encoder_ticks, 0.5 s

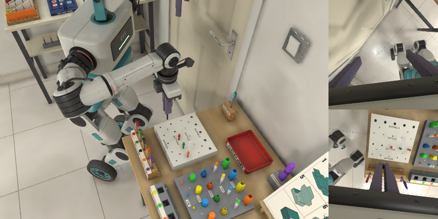R joints 132 48 -112 103 -62 94 10, 422 -234 188, 1 0 -100, 66 -75 0, 6. L joints -8 125 43 109 -45 103 -139, 316 307 284, 0 0 -100, 0 -100 0, 128. Torso joints 271. Base. Camera 618 -839 988, -20 59 -78, 95 33 0
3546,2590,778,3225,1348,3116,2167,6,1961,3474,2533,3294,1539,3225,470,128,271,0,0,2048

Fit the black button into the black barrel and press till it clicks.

3604,2808,779,3340,1307,3222,2107,0,1961,3474,2533,3293,1538,3225,469,128,271,0,0,2048
